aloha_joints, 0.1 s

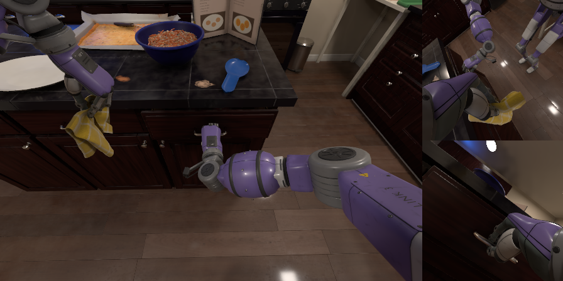R joints 80 14 -107 79 -31 -75 117, 596 13 804, 70 1 -71, 71 2 70, 0, tips 15 42 123, 23 53 124, 4 53 124, -12 57 121. L joints 112 58 -76 99 96 -97 -48, 470 288 1042, -1 50 -87, -1 87 50, 0, tips 15 -39 125, 22 -52 126, 2 -49 125, -12 -47 122. Torso joints 440. Base. Head 0 52. Camera 160 0 1317, 62 0 -78, 0 -100 0
[1.962, 1.015, -1.325, 1.727, 1.670, -1.696, -0.831, 0.00, 0.015, -0.039, 0.125, 0.022, -0.052, 0.126, 0.002, -0.049, 0.125, -0.012, -0.047, 0.122, 1.394, 0.247, -1.865, 1.374, -0.544, -1.307, 2.040, 0.00, 0.015, 0.042, 0.123, 0.023, 0.053, 0.124, 0.004, 0.053, 0.124, -0.012, 0.057, 0.121, 0.440, 0.000, 0.000, 0.000, 0.001, 0.899]

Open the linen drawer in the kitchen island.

[1.961, 1.018, -1.325, 1.732, 1.670, -1.695, -0.829, 0.00, 0.018, -0.069, 0.110, 0.019, -0.032, 0.117, 0.005, -0.040, 0.120, -0.012, -0.047, 0.122, 1.391, 0.262, -1.867, 1.430, -0.549, -1.349, 2.023, 0.00, 0.019, 0.069, 0.108, 0.020, 0.039, 0.117, 0.005, 0.046, 0.120, -0.012, 0.053, 0.119, 0.440, 0.000, 0.000, 0.000, 0.000, 0.899]
